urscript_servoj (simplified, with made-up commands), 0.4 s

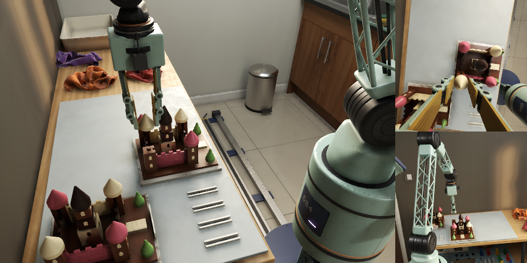R joints 20 19 119 -2 42 71, 593 -213 996, 0 -2 -100, -100 1 0, 43. Torso joints 22. Base. Camera 646 480 1454, -23 -77 -60, -96 28 0
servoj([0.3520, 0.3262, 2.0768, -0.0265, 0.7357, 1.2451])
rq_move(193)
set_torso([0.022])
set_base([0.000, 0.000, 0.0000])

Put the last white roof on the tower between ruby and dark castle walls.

servoj([0.3523, 0.3898, 2.1269, 0.0019, 0.6240, 1.2238])
rq_move(197)
set_base([0.000, 0.000, -0.0001])
